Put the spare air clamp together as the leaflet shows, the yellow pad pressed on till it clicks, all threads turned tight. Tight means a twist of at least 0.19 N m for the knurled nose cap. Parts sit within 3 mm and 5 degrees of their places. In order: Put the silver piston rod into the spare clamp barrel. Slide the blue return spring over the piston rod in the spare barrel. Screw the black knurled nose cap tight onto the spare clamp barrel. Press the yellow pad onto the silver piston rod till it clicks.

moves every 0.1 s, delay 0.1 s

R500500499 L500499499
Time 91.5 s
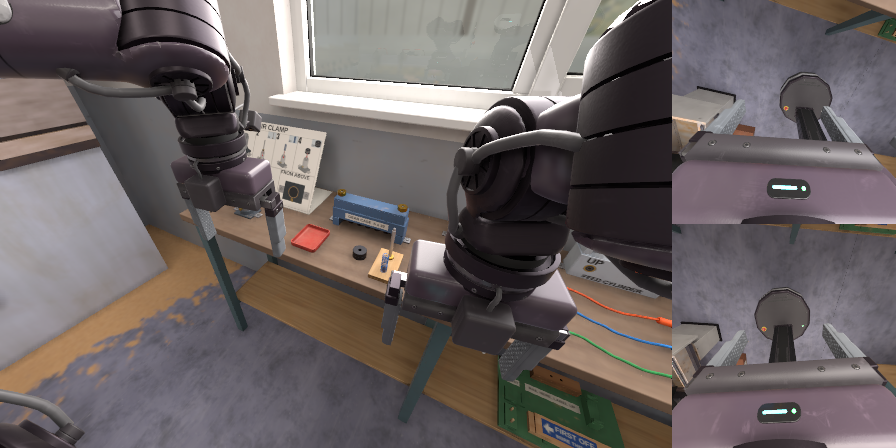C537 R527568281500600500595500469110e583487224 L464562319500600500595500469110e408493267

B503501496
B510504485
L501500499 B520508470
R501500502 B531511456
B539514445
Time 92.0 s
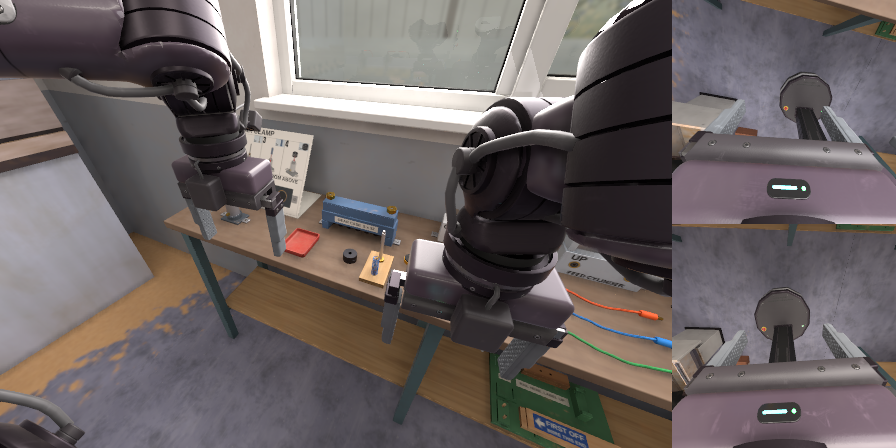C536 R527568282500600500595500469110e583487226 L464561320500600500595500469110e407493265

L501501503 B545516437
B549517431
B550517428
B549516429
B546515434
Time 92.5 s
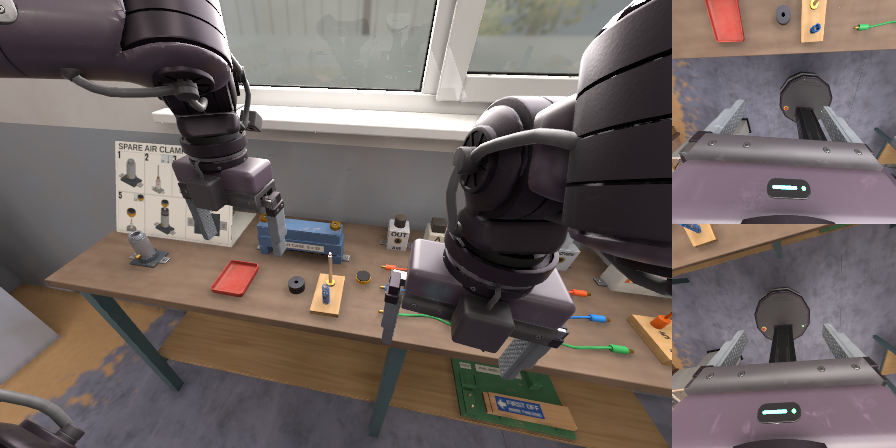C537 R527568282500600499595500469110e583487223 L464562319500600499595500469110e407493261

B541514441
B534512451
B525509463
B515506478
B506502492
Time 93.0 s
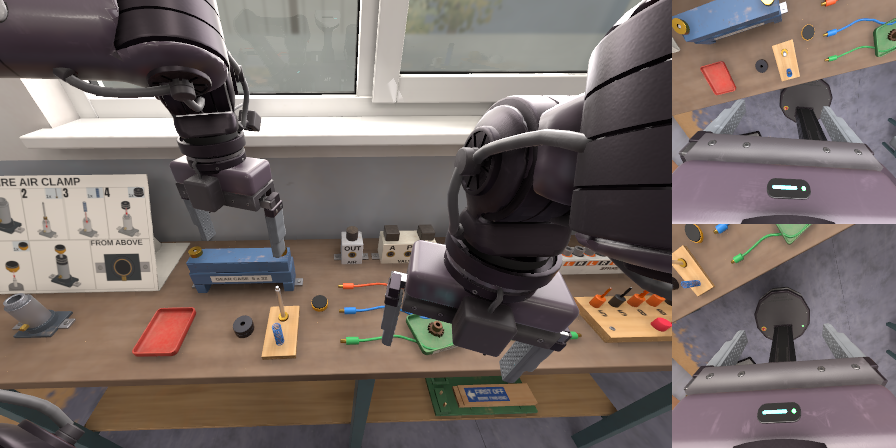C537 R527568281500600499595500469110e583486222 L464562318500600499595500469110e407493263

hold
hold
hold
hold
hold
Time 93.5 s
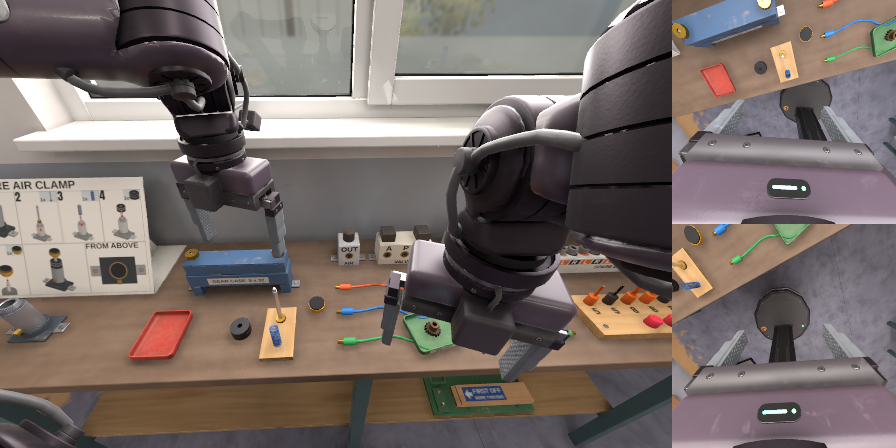C537 R527568281500600500595500469110e583487224 L464561319500600500595500469110e408493267

hold
hold
L500500498500500500460
L500507502501503500460
L500516506502506499460
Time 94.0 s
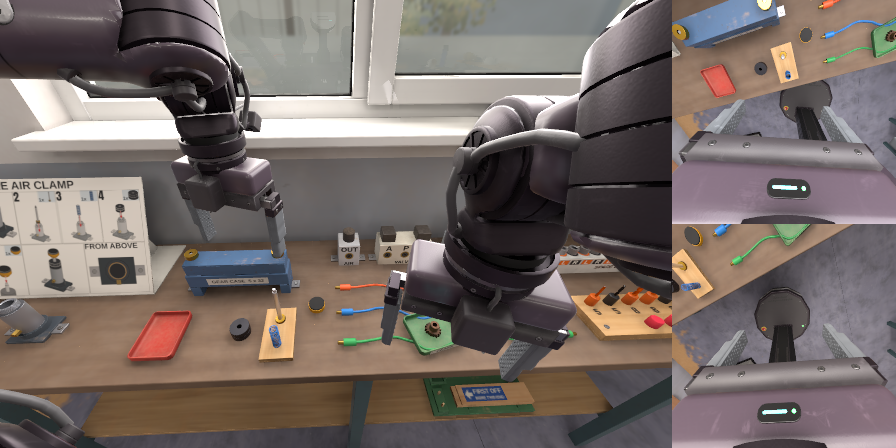C537 R527568281500600500595500469110e583487224 L464562320500600500595500468110e408493267

L499528511504510498500
L499536514506513498500
L500541515507516497460
L502543515507518496460
L503542513507517495465
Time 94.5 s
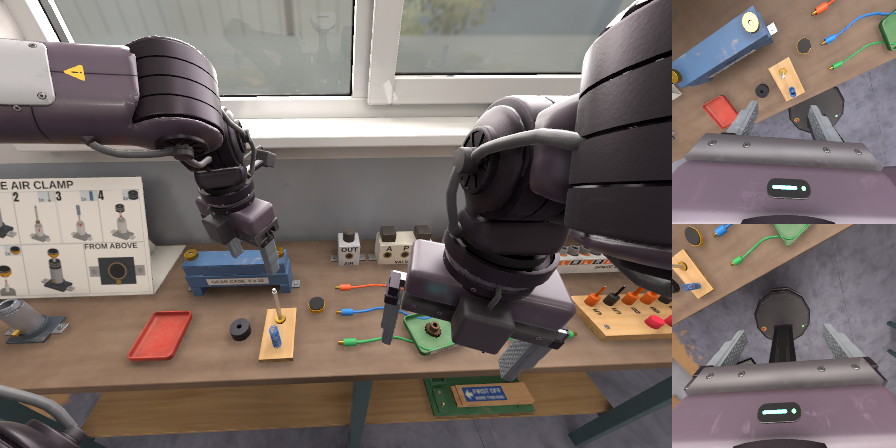C537 R527568281500600500595500469110e583487224 L463580327505600508585500447066e402499273

L504537511506515496500
L503528507504509498500
L502518503
L502508500
L501501498500500500500
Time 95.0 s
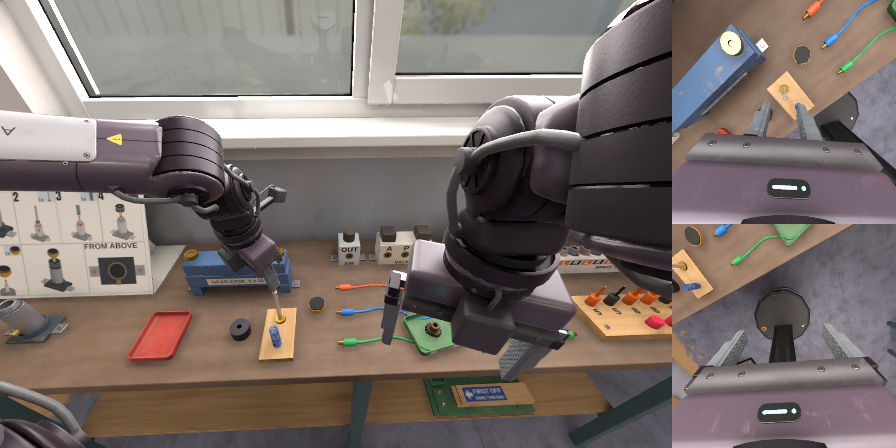C537 R527568281500600500595500469110e583487223 L465597331511598513574500433038e398507279

L500499498
hold
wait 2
R501500499 L501499498
hold
L501498498
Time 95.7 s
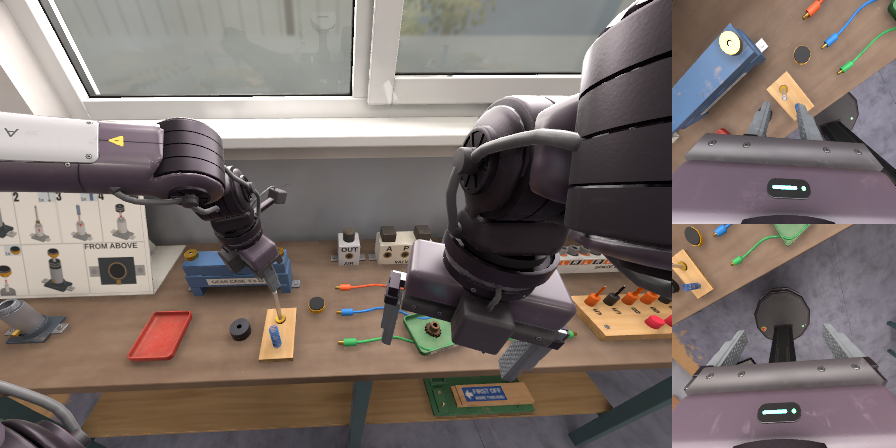C537 R527568281500600500595500469110e583487224 L465597331512598513574500433038e398507280

hold
hold
hold
L502507500
L503515501
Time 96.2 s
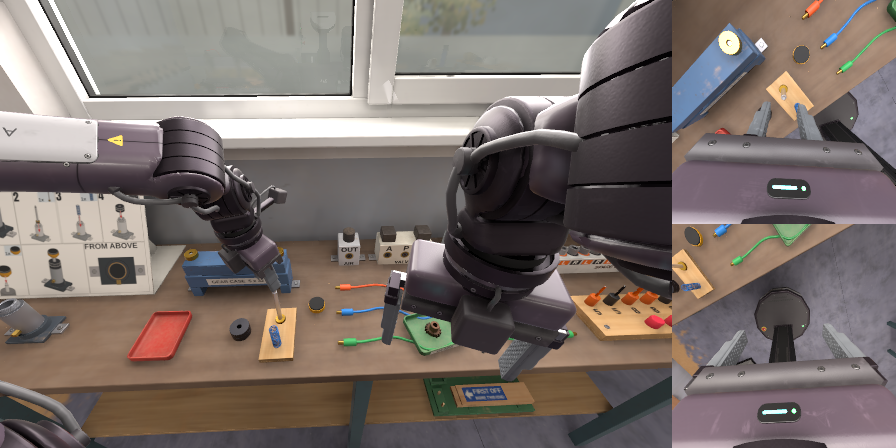C537 R527568281500600500595500469110e583487224 L465597331512598513574500433038e398507280

L503520501
L503522502
L503522502
L504520502
L503513500
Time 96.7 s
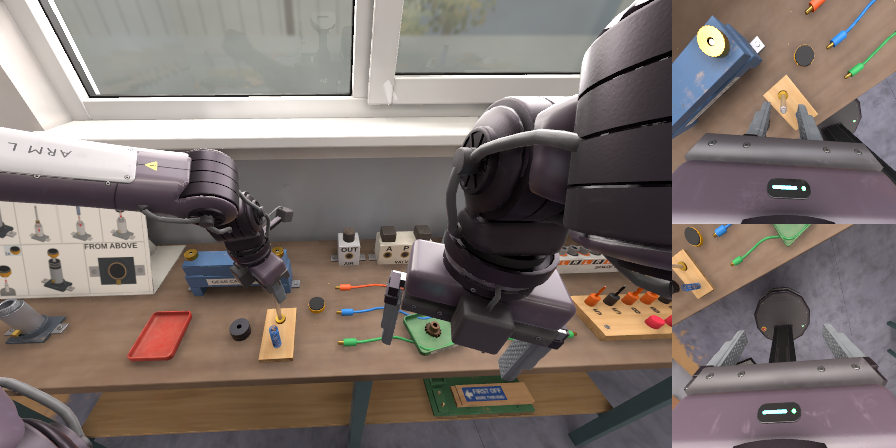C537 R527568281500600500595500469110e583487224 L466609333511599513574500433038e400509286

L501506500500500499462
L501502499
L501502499
hold
hold
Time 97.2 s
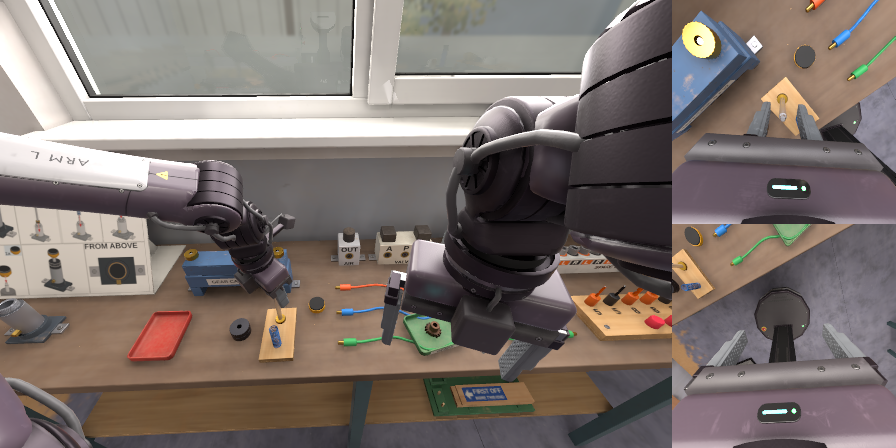C537 R527568281500600500595500469110e583487224 L467612333512598512574499433032e401510288

hold
hold
hold
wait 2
L500488499
L499477499
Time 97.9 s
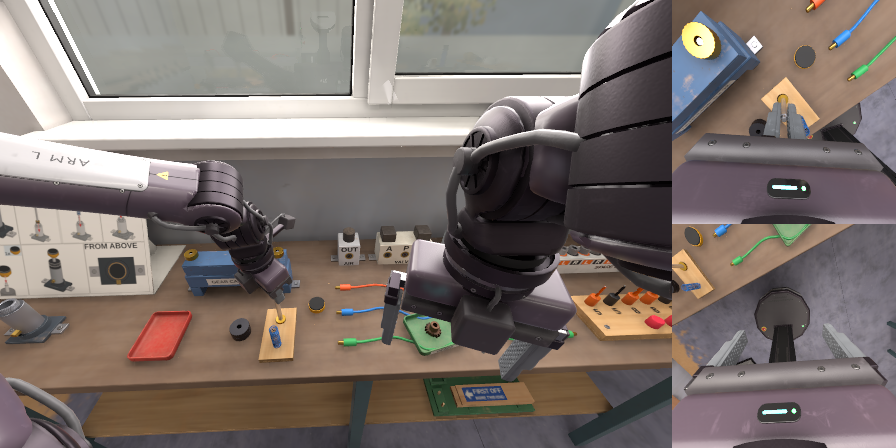C537 R527568281500600500595500469110e583487223 L467612333512598512574499433009e401510288

L493468498
L484464498
L468470498500500501500
L454479498
L447484498
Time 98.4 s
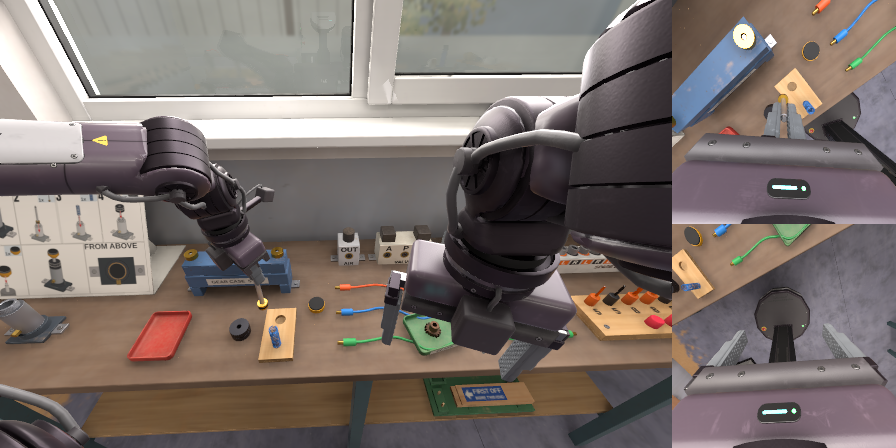C537 R527568281500600500595500469110e583487224 L456596333512598513574500432009e394510278

L446486498e479512468
L446487497e489500465
L447488496e498488463
L446489496e501487466
L444490496e502491472
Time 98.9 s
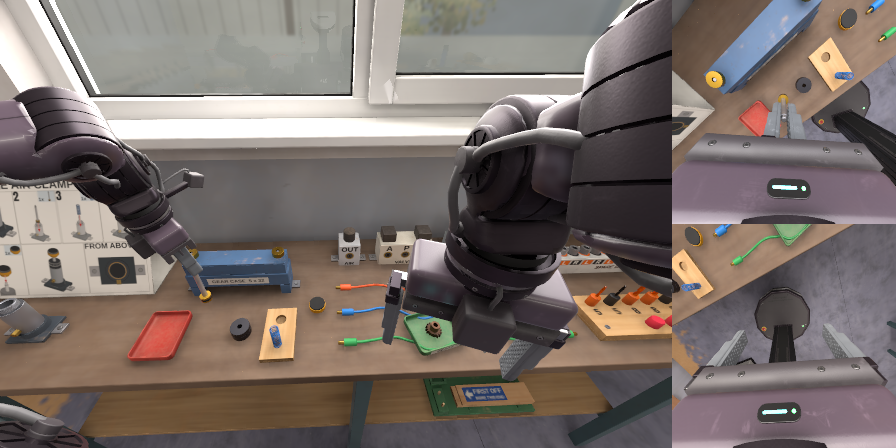C537 R528568281500600500595500469110e584487224 L427589333512598512574499432009e384513259

L444492497e502494478
L445493497e503494484
L446493496e505493488
L446493495e506492493
L446493495e504494498
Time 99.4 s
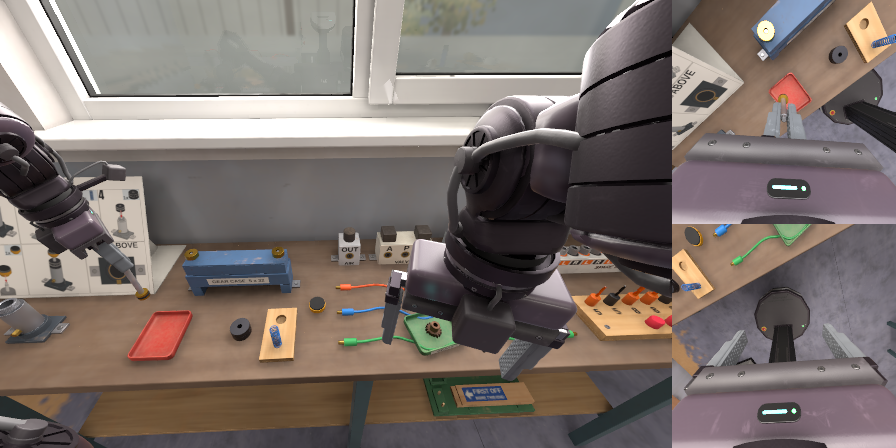C537 R528568282500600500595500469110e584487224 L397585331512598512574499432009e386510247

L446493496e502497504
L446493496
L446494496
L446494496
L447494496
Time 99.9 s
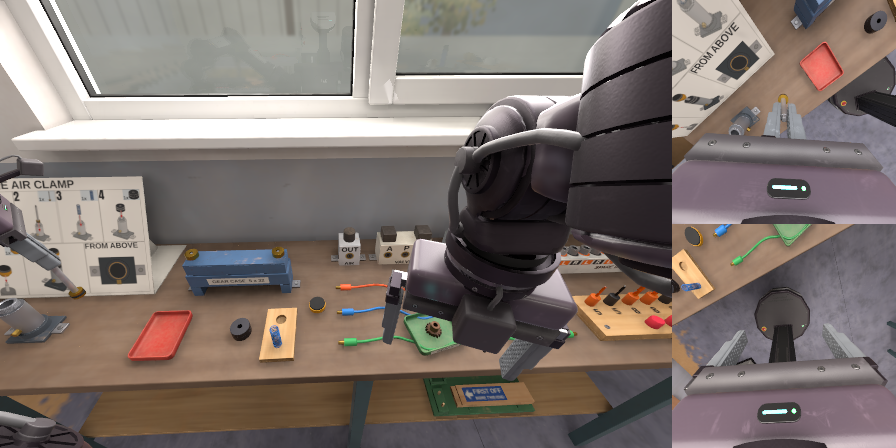C537 R528568282500600500595500469110e584487224 L367582330512598512574499432009e388507249

L446496497
L447499497
L449502498
L454504498
L467503498
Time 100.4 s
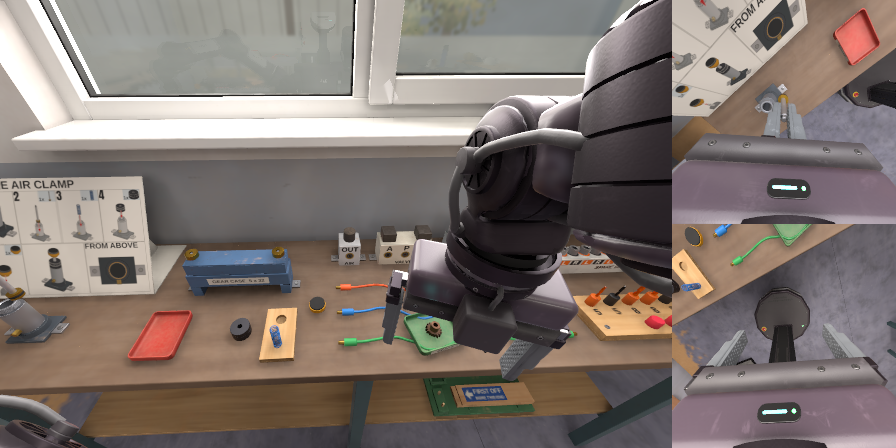C537 R528568282500600500595500469110e584487223 L338582329512598512574499432009e389509265

L480502498
L491500499
L497499498
hold
L500499499
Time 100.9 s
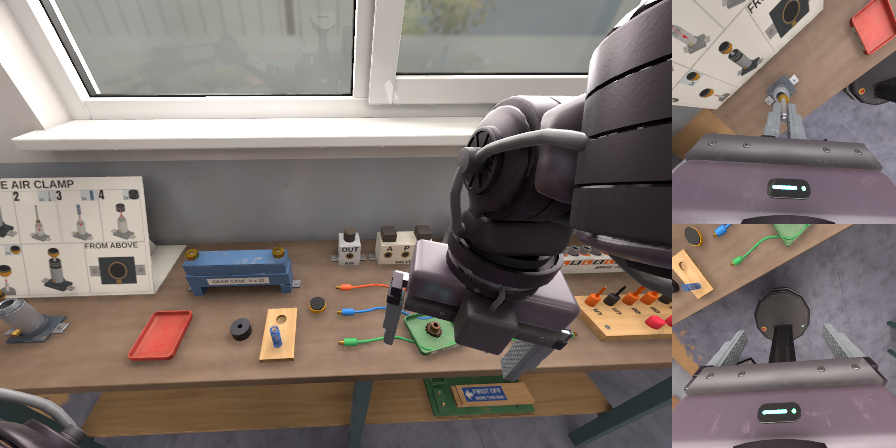C537 R528568281500600500595500469110e584487223 L329584329512599512574500432009e389514273

hold
hold
hold
L502498498
hold
L500501499
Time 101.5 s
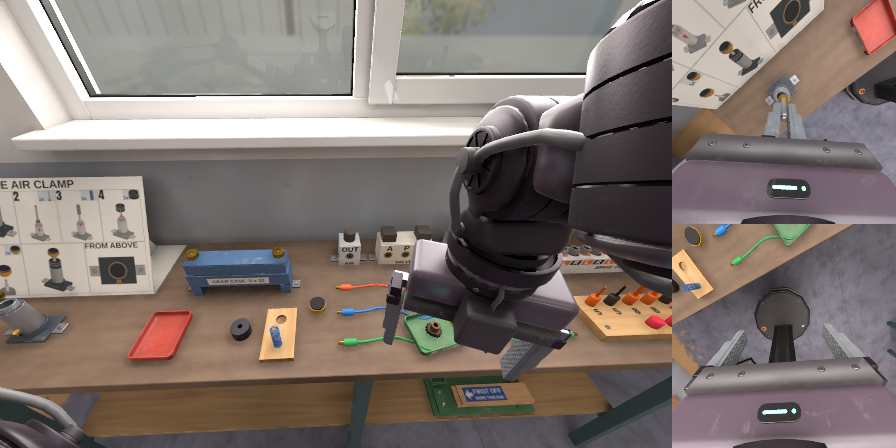C537 R528568281500600500595500469110e584487223 L329584329512599512574500433009e389514274

L498506499
L498510499
L500511499
L501510499
L501510498
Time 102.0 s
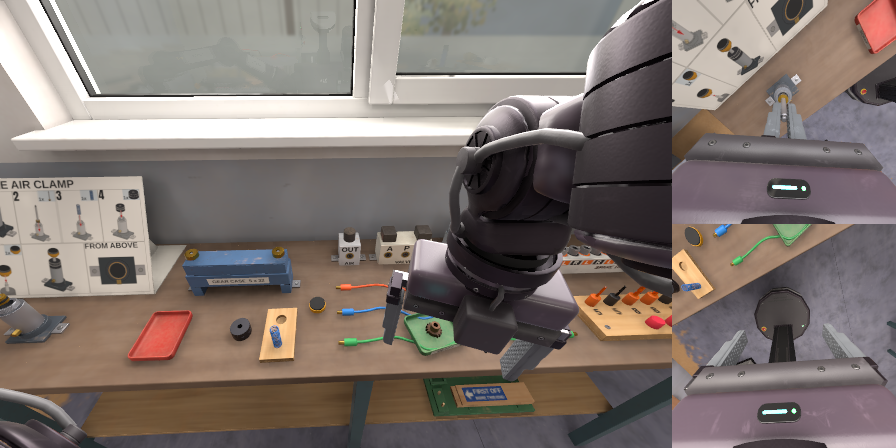C537 R528568281500600500595500469110e584487223 L328588329512599512574500433009e388516274

L502513498
L502520498
L501526499
L501528498
L501525498
